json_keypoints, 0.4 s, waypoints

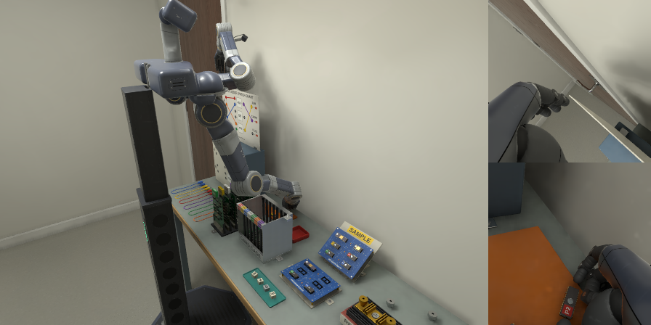R 476 -35 9, -19 24 -95, 73 68 3, 29, tips 16 17 107, 16 77 107, 6 44 74, -10 41 66, -21 39 60. L 392 383 645, 0 0 -100, -25 -97 0, 96, tips 15 12 123, 21 -106 124, 4 -106 125, -13 -107 122, -28 -104 102. Base. Camera -238 -1166 846, 38 84 -39, 90 -43 -5
{"right": {"points": [498.5, -64.1, 123.3, 457.9, -51.7, 8.5, 493.6, -18.2, 9.9], "thumb": [15.5, 16.7, 107.1], "index": [16.1, 77.2, 107.5], "middle": [6.4, 44.0, 74.0], "ring": [-9.8, 40.6, 65.7], "little": [-21.1, 38.8, 59.8]}, "left": {"points": [392.4, 382.5, 764.7, 377.7, 326.4, 644.7, 406.7, 438.7, 644.8], "thumb": [15.1, 12.0, 123.1], "index": [21.1, -105.7, 124.2], "middle": [4.0, -106.2, 125.3], "ring": [-12.5, -106.9, 121.6], "little": [-28.1, -104.4, 102.2]}, "base": [0.0, 0.0, 0.000]}

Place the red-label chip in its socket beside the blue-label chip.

{"right": {"points": [498.2, -64.4, 116.0, 457.5, -52.1, 1.2, 493.4, -18.4, 2.6], "thumb": [15.5, 17.1, 107.2], "index": [16.1, 76.9, 107.4], "middle": [6.4, 44.1, 73.3], "ring": [-9.9, 40.6, 65.9], "little": [-21.6, 38.9, 59.2]}, "left": {"points": [391.3, 382.2, 765.1, 376.7, 326.2, 645.0, 405.7, 438.5, 645.1]}, "base": [-0.2, 0.2, 0.000]}
